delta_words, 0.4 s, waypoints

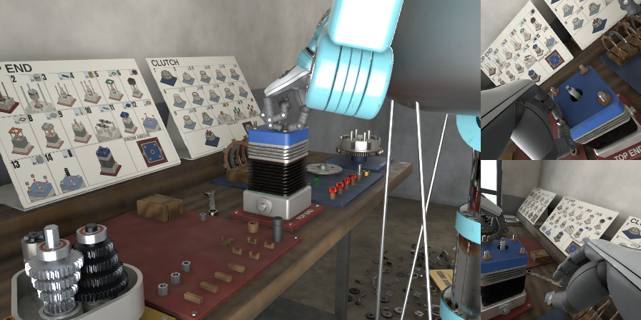R 133 129 1097, -14 86 -49, -98 -19 -5, 21, tips 15 29 125, 21 65 125, 4 65 125. L 85 159 882, 0 100 0, 92 0 -40, 3, tips 18 -34 106, 19 -59 107, 7 -44 63. Base. Camera 340, 0 23 97, 100 1 0

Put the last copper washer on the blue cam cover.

R close 1t501501500i500500500m500500500 L right 0 open 3t500503500i500497500m500500500 B500500500
